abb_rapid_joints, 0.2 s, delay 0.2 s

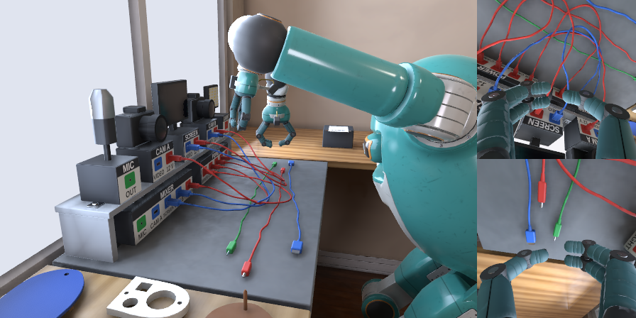R joints 127 76 -92 122 97 -88 58, 448 -220 70, 4 -18 -98, 97 25 -1, 21, tips 0 -20 130, 12 18 130, -12 18 131. L joints 133 51 -75 102 99 -96 16, 501 50 175, 18 6 -98, -43 90 -2, 16, tips 0 17 130, 12 -16 131, -12 -16 130. Torso joints 359. Base. Camera 258 913 346, 26 -93 -27, -96 -27 -1
T_ROB_R: MoveAbsJ [127.3,75.6,-91.5,122.2,97.0,-87.8,58.1], vmax, fine, tool0;
T_ROB_R: g_MoveTo 20.9;
T_ROB_R: Set_thumb [0.0,-19.7,129.6];
T_ROB_R: Set_index [11.5,18.4,130.5];
T_ROB_R: Set_middle [-11.5,18.2,131.0];
T_ROB_L: MoveAbsJ [132.6,51.2,-75.4,101.5,99.2,-96.1,15.6], vmax, fine, tool0;
T_ROB_L: g_MoveTo 15.8;
T_ROB_L: Set_thumb [0.0,17.0,129.8];
T_ROB_L: Set_index [11.5,-15.6,130.7];
T_ROB_L: Set_middle [-11.5,-16.1,130.4];
Set_torso [358.6];
Set_base [0.0,0.0,0.0];

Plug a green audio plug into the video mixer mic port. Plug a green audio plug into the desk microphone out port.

T_ROB_R: MoveAbsJ [126.4,72.8,-92.9,119.8,97.9,-87.2,71.5], vmax, fine, tool0;
T_ROB_R: g_MoveTo 21.0;
T_ROB_R: Set_thumb [0.0,-19.8,129.5];
T_ROB_R: Set_index [11.5,18.5,130.4];
T_ROB_R: Set_middle [-11.5,18.3,130.9];
T_ROB_L: MoveAbsJ [131.4,67.4,-76.0,112.8,102.3,-98.2,27.6], vmax, fine, tool0;
T_ROB_L: g_MoveTo 16.4;
T_ROB_L: Set_thumb [0.0,16.9,129.8];
T_ROB_L: Set_index [11.5,-15.9,130.8];
T_ROB_L: Set_middle [-11.5,-16.3,130.3];
Set_base [0.0,0.1,0.0];
